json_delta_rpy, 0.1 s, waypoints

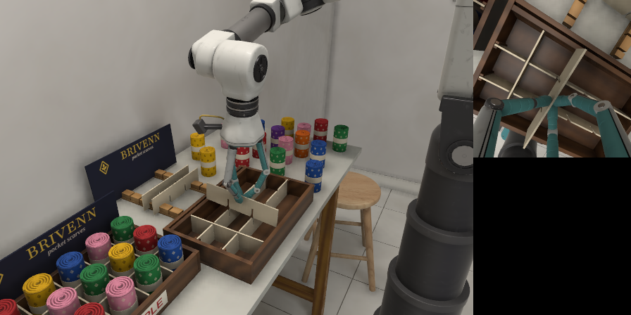R 379 70 89, 6 -6 -100, 0 -100 6, 0, tips 0 -6 198, 3 3 199, -3 3 199. Base. Camera 28 640 531, 48 -75 -46, -85 -53 -2

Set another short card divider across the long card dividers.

{"arm": {"position": {"x": -1.6, "y": 0.4, "z": -4.5}, "grip": 0.38, "thumb": {"thumb_x": 0.0, "thumb_y": 34.5, "thumb_z": -17.5}, "index": {"index_x": -41.8, "index_y": -25.3, "index_z": -29.1}, "middle": {"middle_x": 43.2, "middle_y": -26.5, "middle_z": -30.5}}}
